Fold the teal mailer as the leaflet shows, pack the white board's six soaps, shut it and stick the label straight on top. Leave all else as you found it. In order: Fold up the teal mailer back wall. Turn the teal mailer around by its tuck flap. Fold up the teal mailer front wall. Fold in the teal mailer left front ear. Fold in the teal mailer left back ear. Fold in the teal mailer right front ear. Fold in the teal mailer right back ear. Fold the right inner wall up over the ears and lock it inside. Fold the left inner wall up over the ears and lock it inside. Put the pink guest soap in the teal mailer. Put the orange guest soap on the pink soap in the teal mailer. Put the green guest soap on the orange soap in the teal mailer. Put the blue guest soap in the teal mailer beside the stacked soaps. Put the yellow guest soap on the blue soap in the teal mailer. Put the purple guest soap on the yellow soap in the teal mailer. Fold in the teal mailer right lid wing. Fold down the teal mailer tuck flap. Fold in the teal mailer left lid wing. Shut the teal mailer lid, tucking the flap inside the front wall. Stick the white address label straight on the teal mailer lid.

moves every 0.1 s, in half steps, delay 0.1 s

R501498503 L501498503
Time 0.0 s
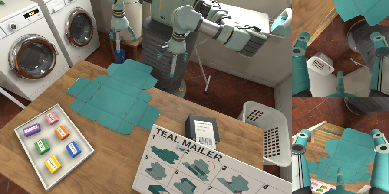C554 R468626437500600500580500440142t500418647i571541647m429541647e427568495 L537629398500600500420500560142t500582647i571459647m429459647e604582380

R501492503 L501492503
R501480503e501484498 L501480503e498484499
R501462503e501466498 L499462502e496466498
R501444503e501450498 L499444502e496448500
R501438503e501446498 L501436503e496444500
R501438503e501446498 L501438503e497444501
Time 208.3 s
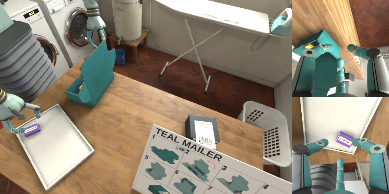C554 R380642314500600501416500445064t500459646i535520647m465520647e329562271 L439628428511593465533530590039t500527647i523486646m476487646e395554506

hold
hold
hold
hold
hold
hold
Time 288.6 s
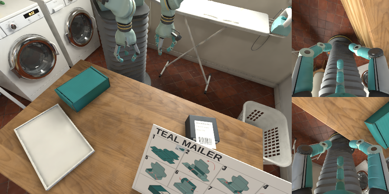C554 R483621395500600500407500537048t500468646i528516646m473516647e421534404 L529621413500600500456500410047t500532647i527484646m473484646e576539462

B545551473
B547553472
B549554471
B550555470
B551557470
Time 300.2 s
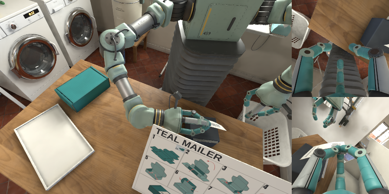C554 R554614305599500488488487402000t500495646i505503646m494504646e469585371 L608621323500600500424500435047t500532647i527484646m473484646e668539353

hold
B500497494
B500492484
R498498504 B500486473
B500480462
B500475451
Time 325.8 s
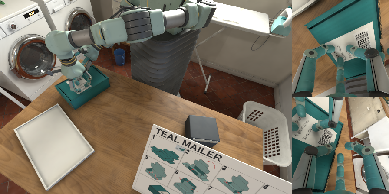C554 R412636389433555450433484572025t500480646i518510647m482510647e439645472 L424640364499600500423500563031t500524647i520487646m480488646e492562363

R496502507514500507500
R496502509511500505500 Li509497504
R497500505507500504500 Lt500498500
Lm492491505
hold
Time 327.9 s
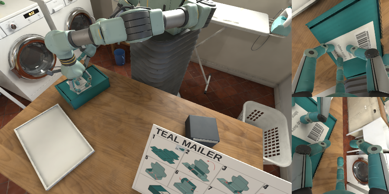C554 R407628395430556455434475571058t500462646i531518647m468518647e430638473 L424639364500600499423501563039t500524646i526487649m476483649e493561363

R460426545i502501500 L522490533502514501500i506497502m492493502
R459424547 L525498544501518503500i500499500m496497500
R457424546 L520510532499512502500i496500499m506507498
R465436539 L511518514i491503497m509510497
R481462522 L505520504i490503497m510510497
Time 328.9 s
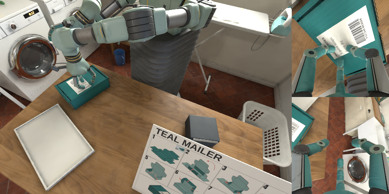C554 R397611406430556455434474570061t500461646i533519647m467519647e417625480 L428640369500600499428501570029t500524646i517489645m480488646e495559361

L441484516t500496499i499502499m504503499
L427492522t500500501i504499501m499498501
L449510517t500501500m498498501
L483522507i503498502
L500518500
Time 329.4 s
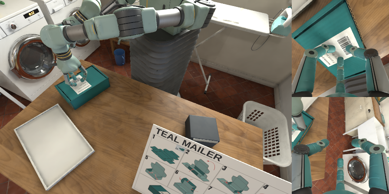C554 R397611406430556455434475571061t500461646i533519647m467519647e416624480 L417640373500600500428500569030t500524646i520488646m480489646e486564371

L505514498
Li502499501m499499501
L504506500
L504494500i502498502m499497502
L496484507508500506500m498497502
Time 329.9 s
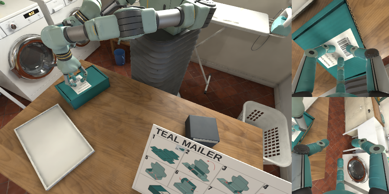C554 R397611406430556455434474571061t500461646i533519647m467519647e417625480 L417640372500600499428501570030t500524646i520489646m480489646e486564372

L484476519521500521500i503498502m498497502
L474476530533500534500i501499500m499499500
L472484535538500541500i500500499m500501499
L475500528532500535500
L485518517520500523500
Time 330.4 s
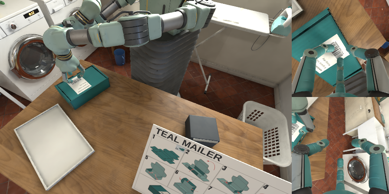C554 R397611406430556455434474570061t500461646i533519647m467519647e416624480 L411637378479596520431471567033t500524646i521488647m479488646e493567362

L495526506
L501522503
L504512502m500499501
hold
L503504504i500498502
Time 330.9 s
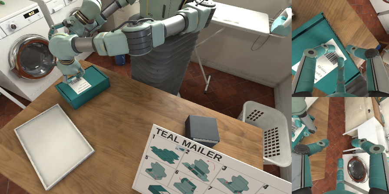C554 R397611406430556455434474570061t500461646i533519647m467519647e417625480 L410640379475594524433465565031t500524646i521490645m480490645e494570360

L503490504m500497502
L510466498496500494500t500510500i510492502m490491502
L522432486490500488500t500514501i517488501m483487501
L532404476484500483500i513492500m487492500
L539392470482500482500t500506500i506497499m494498499
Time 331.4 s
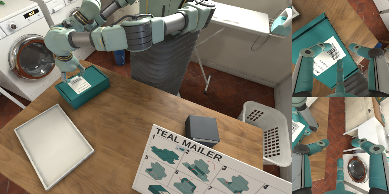C554 R397611406430556455434475571061t500461646i533519647m467519647e416624480 L412631377480596519431473567060t500536647i533480648m467479647e494562361

L538390472483500480500i500501499
L537392469483500480500
L529412476486500484500
L520448487
L511480496
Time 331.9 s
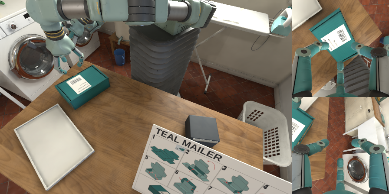C554 R397611406430556455434474571061t500461646i533519647m467519647e416624480 L419611371492599508429489569061t500538647i533481647m466481647e495547366

L505494498
hold
hold
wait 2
R505494504 L506500501
hold
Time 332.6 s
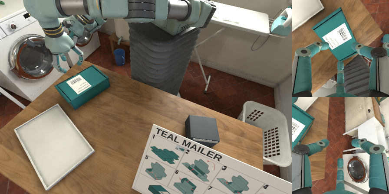C554 R397611406430556455434475571061t500461646i533519647m467519647e416624480 L419610370492599507429489569061t500538647i533481647m466481647e495547366

hold
hold
hold
hold
hold
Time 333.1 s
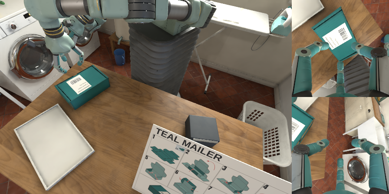C554 R397611406430556455434474571061t500461646i533519647m467519647e416624480 L419611370492599507429489569061t500538647i533481647m466481647e495547366

hold
hold
hold
hold
hold
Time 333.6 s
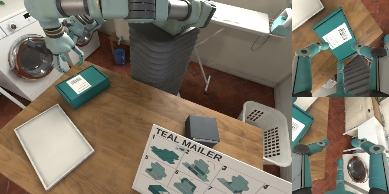C554 R397611406430556455434474571061t500461646i533519647m467519647e416624480 L419611370492599507429489569061t500538647i533481647m466481647e495547366

done
